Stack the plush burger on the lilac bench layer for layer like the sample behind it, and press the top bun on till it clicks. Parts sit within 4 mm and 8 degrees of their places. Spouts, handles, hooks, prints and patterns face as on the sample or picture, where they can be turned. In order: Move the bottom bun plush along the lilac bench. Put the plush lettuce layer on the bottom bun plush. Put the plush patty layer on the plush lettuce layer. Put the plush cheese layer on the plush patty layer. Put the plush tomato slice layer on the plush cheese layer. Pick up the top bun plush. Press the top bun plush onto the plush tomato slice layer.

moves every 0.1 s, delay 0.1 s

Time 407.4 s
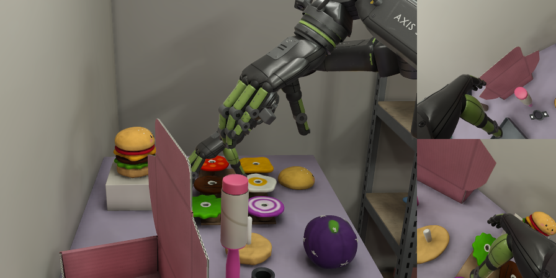C522 R506631505502599488404498473096t515485621i521608622m504610623r487611619l472609599e562577588 L524566422500600500596500527096t515512623i521394624m504394625r487393622l472396602e594547375

R494512509507501501500i500503499e496501495
R498508504t500499500m500501500e498502497
hold
hold
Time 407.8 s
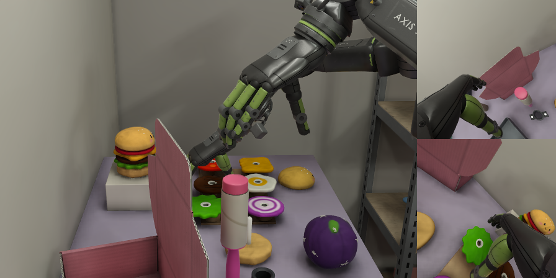C522 R502637511500600500404500473096t515483621i521611621m504610622r487611619l472609599e561577586 L524566422500600500596500527096t515512623i521394624m504394625r487393622l472396602e594547375

R501499499
hold
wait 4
R502498499
hold
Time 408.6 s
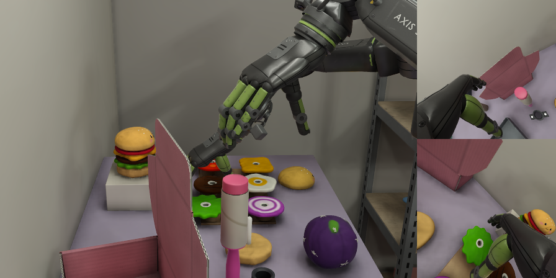C522 R502637510500600500404500473096t515483620i521610622m504611623r487611619l472609599e561577586 L524566422500600500596500527096t515512623i521394624m504394625r487393622l472396602e594547375

hold
hold
R500508500
R499517500
R499519499
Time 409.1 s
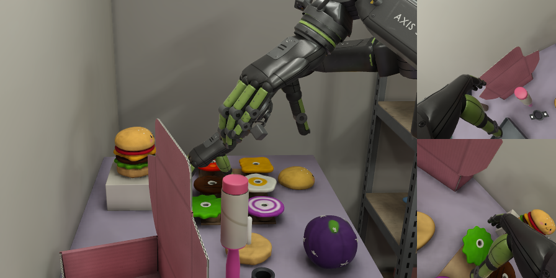C522 R502638510500600500404500473096t515483620i521610622m504611623r487611619l472609599e560577586 L524566422500600500596500527096t515512623i521394624m504394625r487393622l472396602e594547375

R500514499
R501507500
R501501500
hold
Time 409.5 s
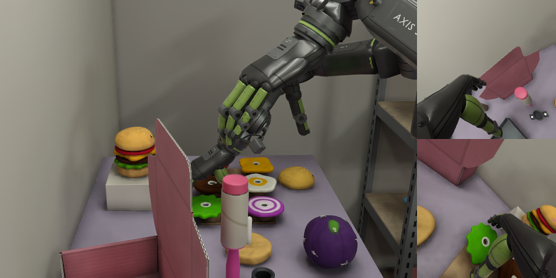C522 R502645510500600500404500473096t515483620i521610622m504611623r487611619l472609599e560580585 L524566422500600500596500527096t515512623i521394624m504394625r487393622l472396602e594547375

hold
Rt500504503i500495503m500496503r500496503l500495504
hold
Rt500505502i500494503m500495502r500495502
Rt500506502i500494502m500494500r500493500l500496502
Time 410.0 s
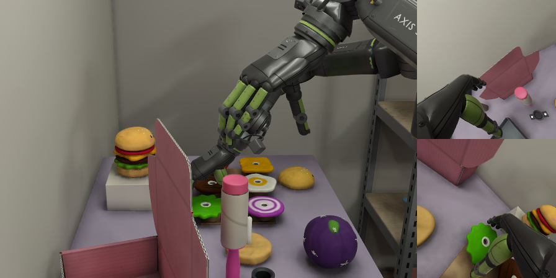C522 R502645510500600500404500473096t515486622i521607624m504608625r488609621l472605602e560580585 L524566422500600500596500527096t515512623i521394624m504394625r487393622l472396602e594547375

Rt500504501m500494500l500497502
Ri500494501m500495500r500496500l500499501
Rt500497499i500499500m500495500r500495500
Rm500495500r500495500l501497502
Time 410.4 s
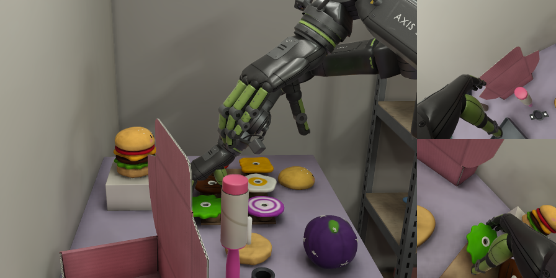C522 R502645510500600500404500473096t515490624i521601625m504601625r488601621l472602604e560580585 L524566422500600500596500527096t515512623i521394624m504394625r487393622l472396602e594547375

Rm500495500r500495500l500496502
Rm500499500r500495500l500496502
Rt500513503i500496501m500499500r500498500l500497502
Rt500520504i500492501m500498500
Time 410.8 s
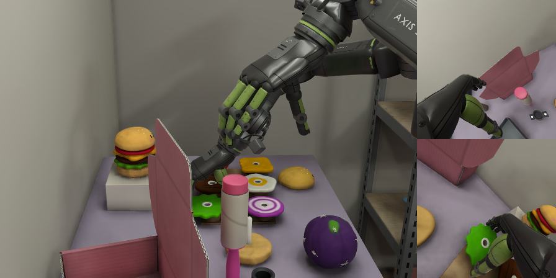C522 R502645510500600500404500473096t515487623i521601625m504597625r488595622l472597606e560580585 L524566422500600500596500527096t515512623i521394624m504394625r487393622l472396602e594547375

Rt500523504i500490502m500494500
Rt500520503m500492500r500499500
R502493499i499490502m500491501r500498500
R503484497t500518503i499489502r500496500
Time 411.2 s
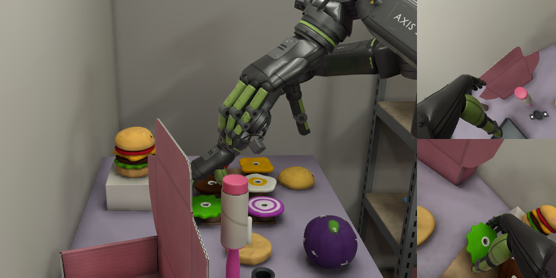C522 R502645510500600500404500473092t515493624i521600626m504599625r488595621l472595607e560580585 L524566422500600500596500527096t515512623i521394624m504394625r487393622l472396602e594547375

R507473490500499500500
R514466479501497500500
R521467469501496500500
R525473461500496500500
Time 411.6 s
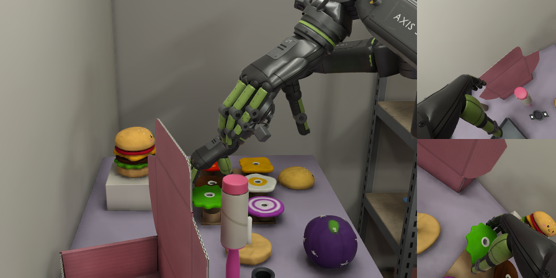C522 R505635506500600500404500472092t515492624i521599626m504598625r487593621l472595607e559577584 L524566423500600500596500527096t515512623i521394624m504394625r487393622l472396602e594547375

R528480457500495500500
R529485456500495500500
R528488459500496500500
R525493463500496500500t499519503i500491502r500499500
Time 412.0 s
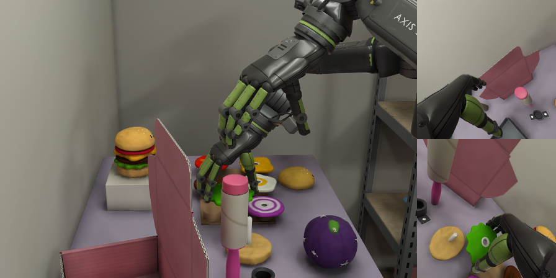C522 R516626489500600500406500465092t515492624i521599626m504598625r487593621l472595607e552576574 L524566422500600500596500527096t515512623i521394624m504394625r487393622l472396602e594547375

R519499472500496500500
R512504483
R507505492
hold
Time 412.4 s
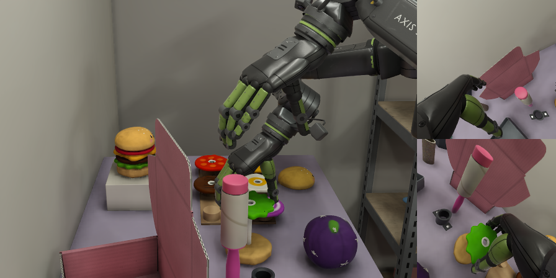C522 R524625477500600500408500461092t515492624i521599626m504598625r487594621l472595607e548578564 L524566422500600500596500527096t515512623i521394624m504394625r487393622l472396602e594547375

R502500500
hold
hold
hold
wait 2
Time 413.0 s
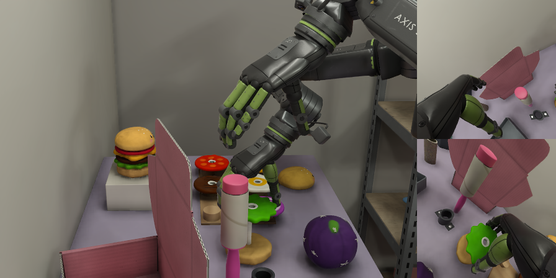C522 R525626476500600500408500461092t515492624i521599626m504598625r487594621l472595607e548579564 L524566422500600500596500527096t515512623i521394624m504394625r487393622l472396602e594547375

R500499501
hold
Rt499518502r500498501
hold
hold
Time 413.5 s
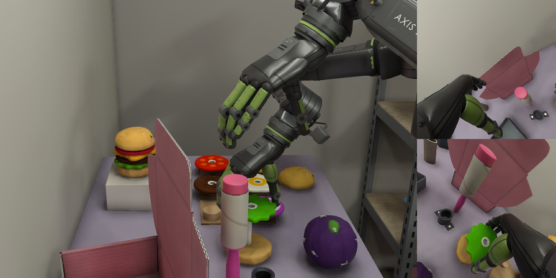C522 R525626476500600500408500461092t515492624i521599626m504599626r487594622l472595607e548579564 L524566422500600500596500527096t515512623i521394624m504394625r487393622l472396602e594547375

R500505500
R498512500
R499517500
R500519500
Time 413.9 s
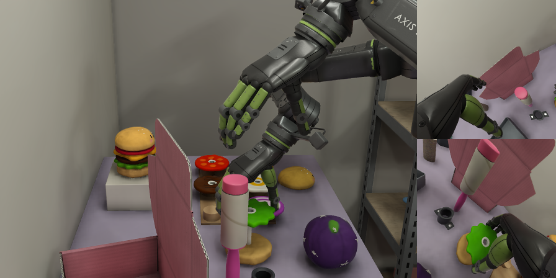C522 R524630476500600500408500461092t515492624i521599626m504598626r487593622l472595607e548580564 L524566422500600500596500527096t515512623i521394624m504394625r487393622l472396602e594547375

R501524500
R501527500
R501525501
R501519500
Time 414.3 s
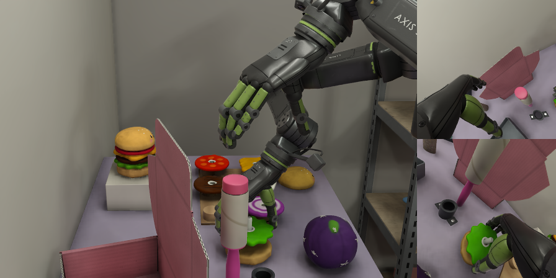C522 R524641476500600500408500461092t515492624i521599626m504598626r487593622l472595607e549585563 L524566422500600500596500527096t515512623i521394624m504394625r487393622l472396602e594547375

R501510500
hold
hold
R501499500
Rt499513502i499493501m501494500
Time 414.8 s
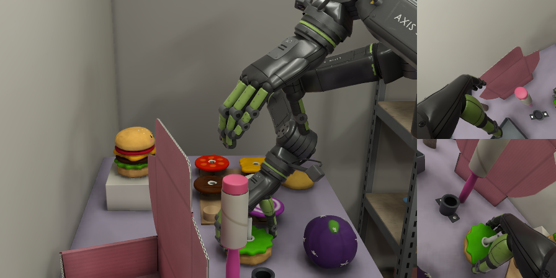C522 R524645476500600500408500461092t515492624i521599626m504598626r487593622l472595607e550587563 L524566422500600500596500527096t515512623i521394624m504394625r487393622l472396602e594547375

Rt500504501i500498500m500498500r500499500
R501500500t500499500i500501500m500501500r500501500l500501500
Rt500497500i500503500m500503500r500504500l500503499
R501497501t500496499i500505499m500505500r500505500l500504498
